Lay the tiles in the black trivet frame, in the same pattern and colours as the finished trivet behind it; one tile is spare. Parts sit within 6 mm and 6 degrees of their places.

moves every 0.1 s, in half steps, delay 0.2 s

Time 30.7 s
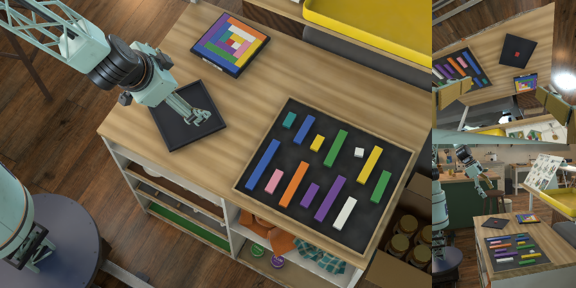C562 R455798444533588535445488582176e360628408

hold
B500504500
B500515500
B500530500
B500543500
B499550499
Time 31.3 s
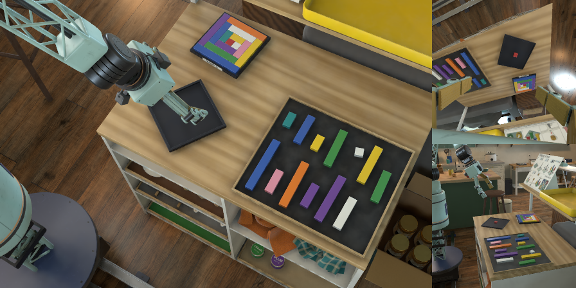C562 R450798447532588536444487582176e354628411

B499553499
B500550500
B500542500
B500530500
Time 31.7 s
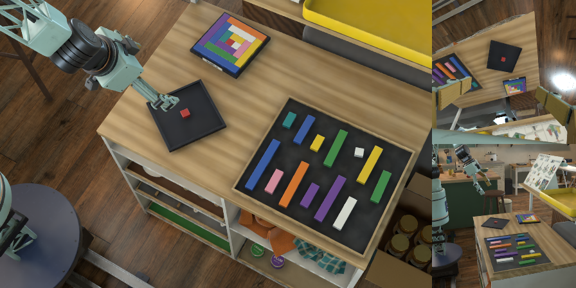C562 R432798457533588536445487582176e339628420

B500516499
hold
hold
hold
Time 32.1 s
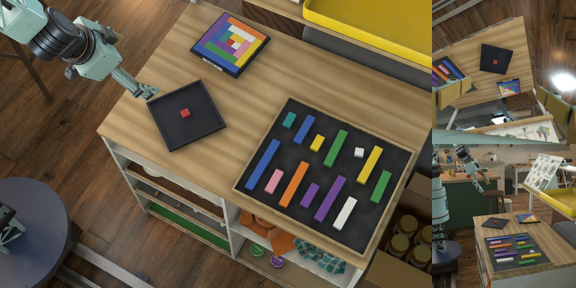C562 R422798462534588535445488583176e326627427

hold
hold
hold
R513502497497496497460
R528504495494490492460
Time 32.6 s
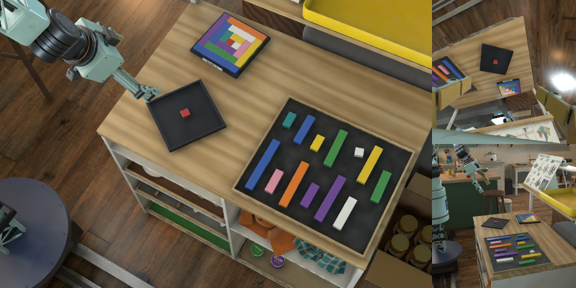C562 R423798462533588535445488582176e327628426

R545510493491484487460
R557510487485480484460
R567512486482478481460
R571514487482476481460
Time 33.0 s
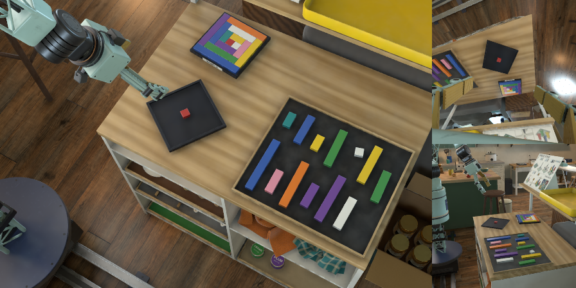C562 R430799461536587533436496577155e333630427

R574514486480476481460
R574514486480476481460
R573512487480476481460
R576514484478476480460
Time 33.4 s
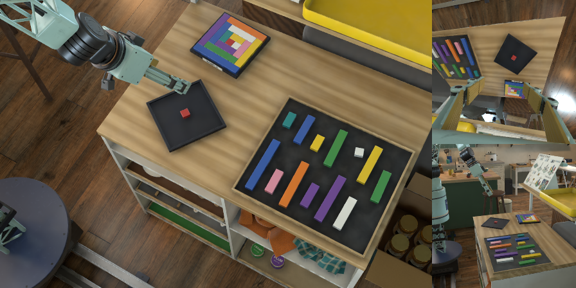C562 R446803457541587528423515563100e342636428

R574514486478476482460
R574514486478476482472
R573514487476476482500
R576514486475476483500
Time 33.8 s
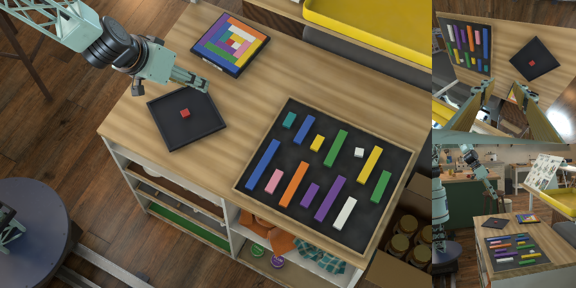C562 R462807454546586524416534542042e352642428

R576514486475478485500
R578514486475478485500
R577514488475476485500
R578514486475476485500
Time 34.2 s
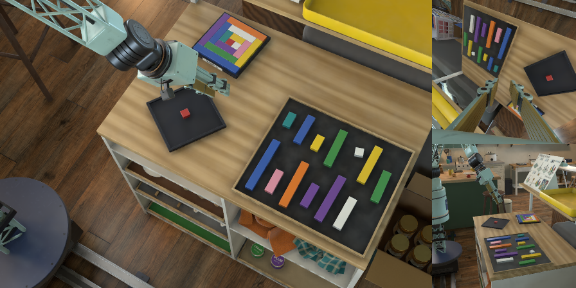C562 R477812451551584517414548518036e362650430

R580514487473478485500
R580514487472478487500
R580514487472476487500
R580512487474478489500
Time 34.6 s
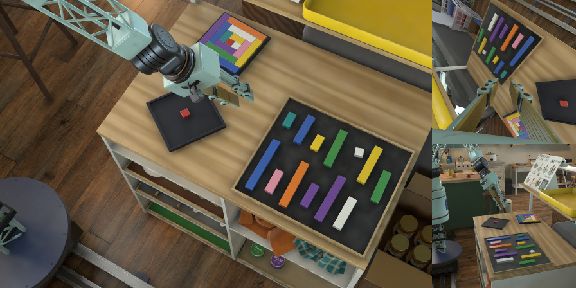C562 R493817448555583511418556492036e372658431

R577514488474480489500
R577514490473480491500
R579514489473478491500
R581518489471478493500
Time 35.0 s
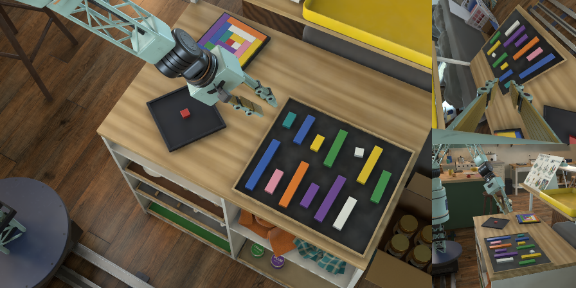C562 R508823444559580505425557466036e381668432

R581518489470478495500
R582520492470480495500
R583520488470480495500
R582524487470478497500
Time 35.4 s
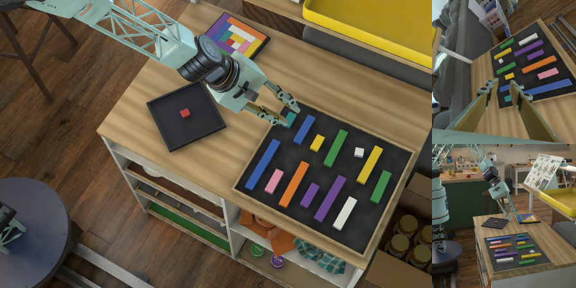C562 R523829441563578499436551443036e390680434

R582524487468478494500
R582526487468478494500
R581530489470478495500
R580530487470480495500
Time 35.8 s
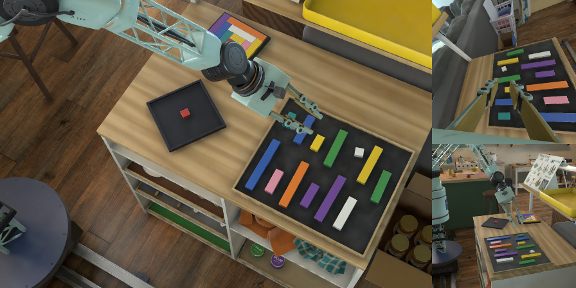C562 R539835438565576493449536422036e399694435

R580534487468480496500
R579536489468480496500
R571534487472482495500
R563532489474484496500
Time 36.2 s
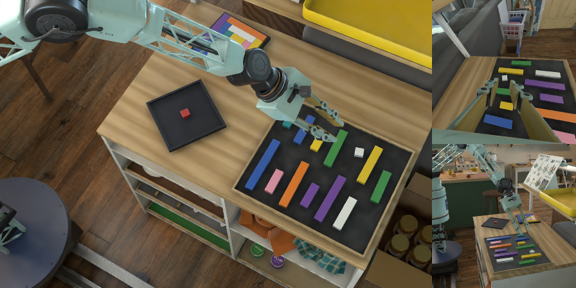C562 R555844435566574486463517409036e407711437

R548524491481488495500
R532516496486492497500
R519504499493496496500
hold
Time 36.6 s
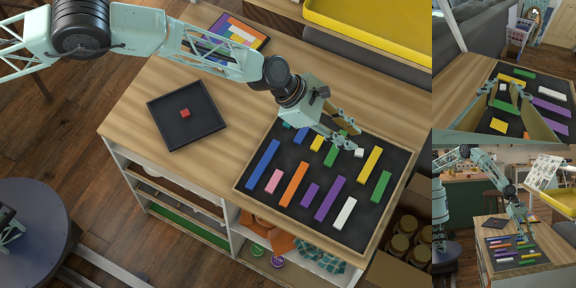C562 R566850433568571482473502404036e412724438

R502500500
hold
R502502500
R507510498500498500500
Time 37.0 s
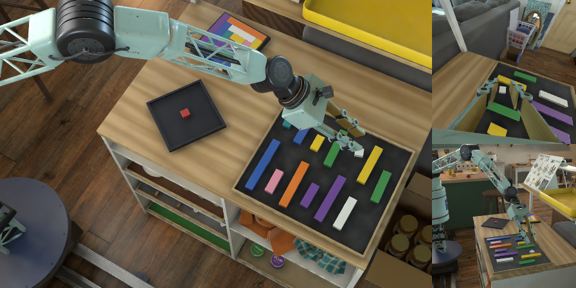C562 R568851433569570481474500403036e412725438

R511524497
R516536496
R519540497500498498500
R517538496
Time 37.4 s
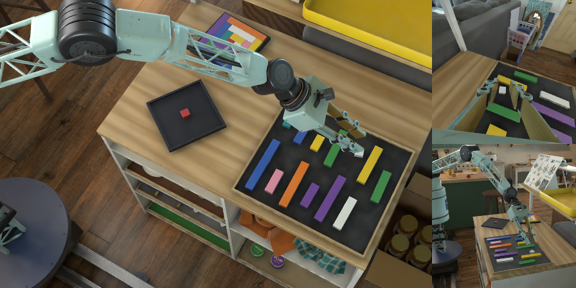C562 R569854432569570482475500403036e414730437

R514532495500498498500
R509526498
R506518500
R504512501
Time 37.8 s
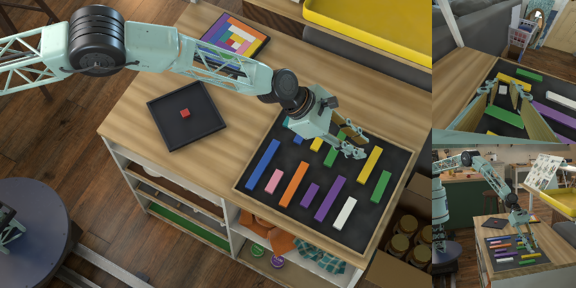C562 R572862432570570483476500403036e416738436

hold
hold
hold
R500500500500500500482
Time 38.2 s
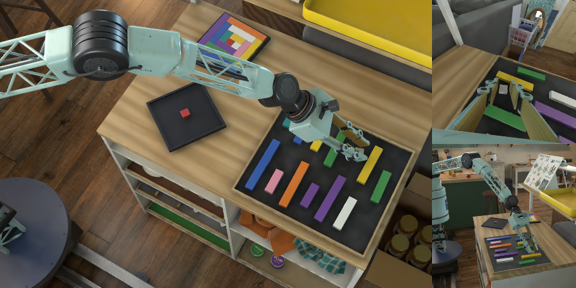C562 R573865432570569483476500403036e417740436

hold
hold
hold
hold
hold
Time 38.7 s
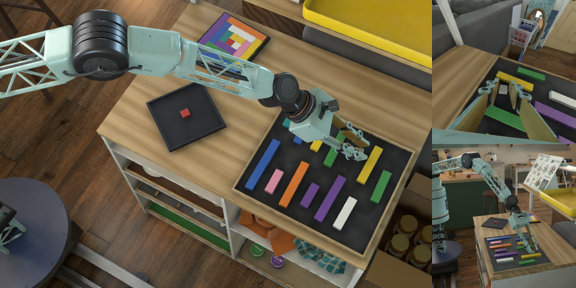C562 R573865432570569483476500403024e417740436

R500498500
R498484500
R494466500
R474460506500496500500
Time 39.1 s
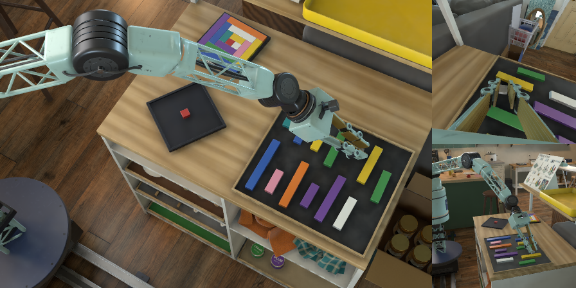C562 R573863432570569483476500403023e416739436

R451464513500494502500
R441468514500492502500
R439478512500492502500
R442488510501492502500
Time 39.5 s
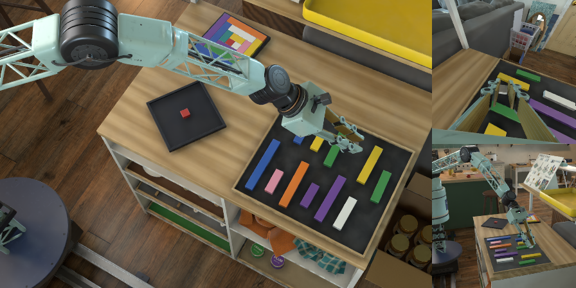C562 R565855434572568486480500402023e412724436

R444492511501494504500
R444494509499494504500
R446494511500492502500
R446496511501492502500
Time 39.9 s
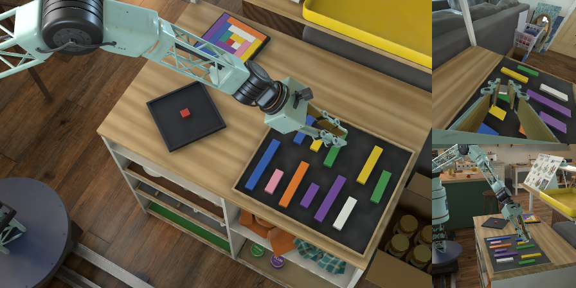C562 R554852437572568490486500401023e408712436

R446496509501494504500
R444496509499494504500
R437494513500490502500
R428496515500488502500
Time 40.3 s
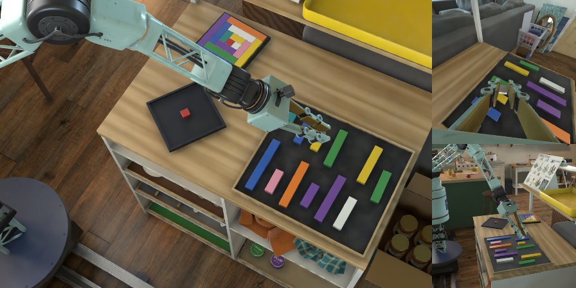C562 R542850439572569494491500400023e404703436

R421496517501488502500
R410496521501488502500
R402494523501486502500
R401496525499484504500
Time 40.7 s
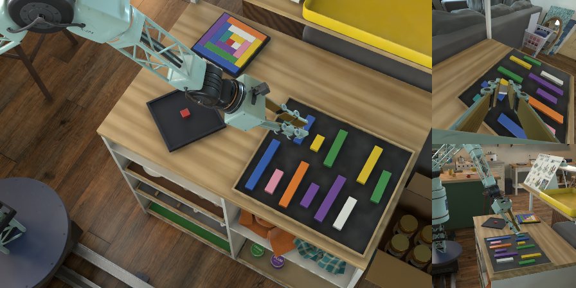C562 R524849443573568500500500400023e398693436

R401500525499484504500
R401502525501484504500
R399502524501484502500
R399504524501484502500
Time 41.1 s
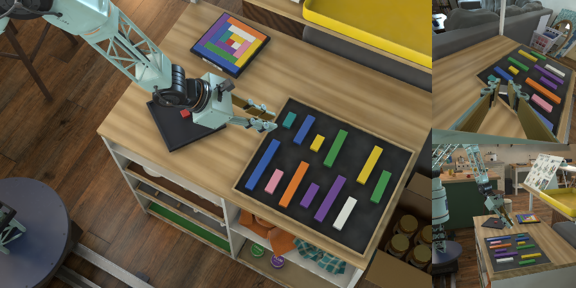C562 R502848449573568508512499401023e392683436

R399504524501484502500
R401506525501484504500
R399506524501482504500
R399508524501482502500
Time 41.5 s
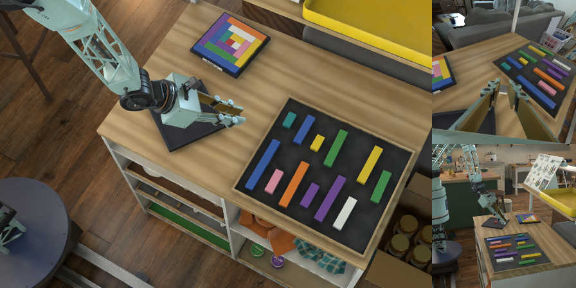C562 R479849454571569516523499403023e388677437

R399510524501484502500
R401510525501484502500
R403512523500482502500
R410514523501484502500
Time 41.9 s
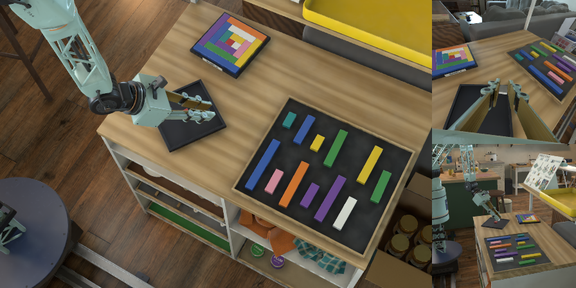C562 R456850459568569524534499406023e386675437

R425516520501486502500
R447512514502490500500
R469508507502492500500
R489504503
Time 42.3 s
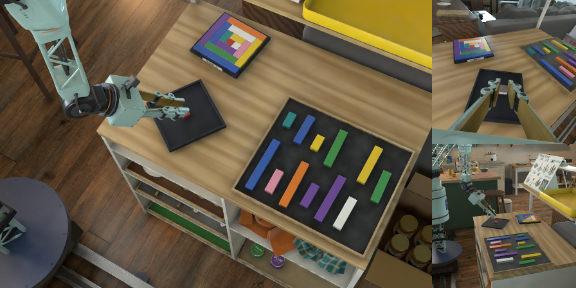C562 R439853464566569530542499409023e387677438

hold
hold
hold
R500500500
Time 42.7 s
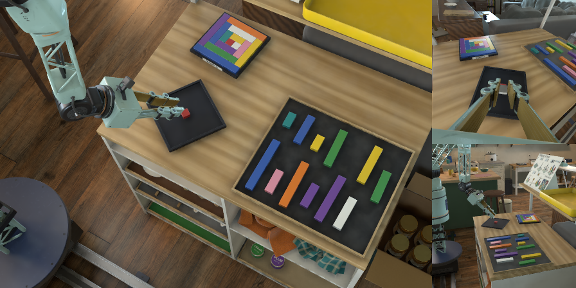C562 R438854464565569532544500410023e387677437

R500502500
R500512500
R500522502500502500500
R500530502
R500532502
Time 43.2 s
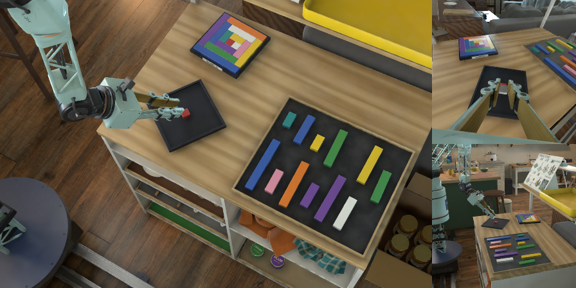C562 R438855464565569532544500410023e388678437

R500528500
R500522502
R500516500
R504514501
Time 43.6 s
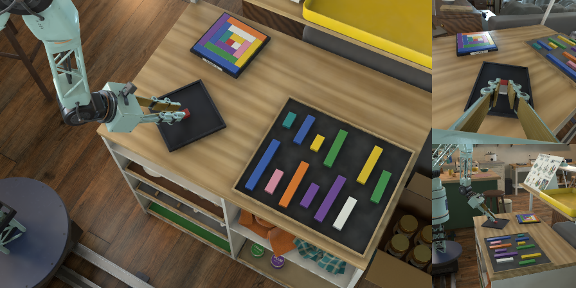C562 R438862464565569531543500410023e393686439

R504512501
R501508502
R500504502
hold
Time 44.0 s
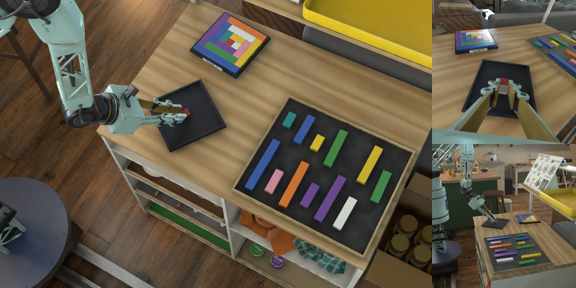C562 R438865465565569531543500410023e395689440

hold
R500502500500500500510
R500502500500500500508
hold
hold
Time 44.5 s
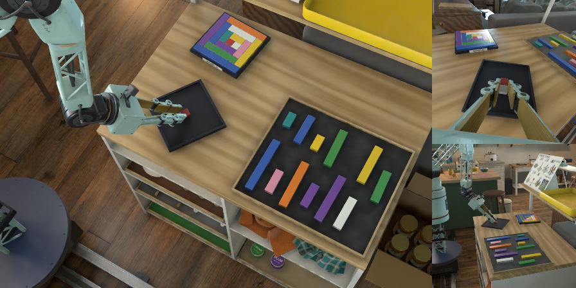C562 R438865465565569531543500410030e395689440

R502492500
R504474499
R517458496500504500500
R550454488500512502500
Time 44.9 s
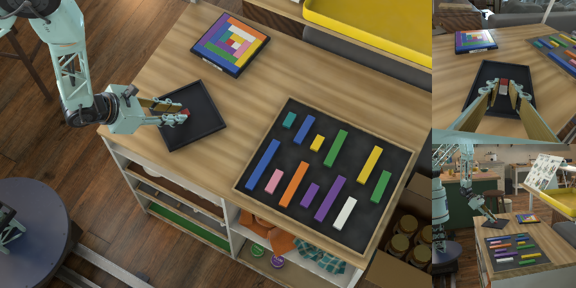C562 R439862465565569531543500410032e394686439

R581460481500520502530
R598468477500526502500
R603476476498528501500
R605484475498530501500
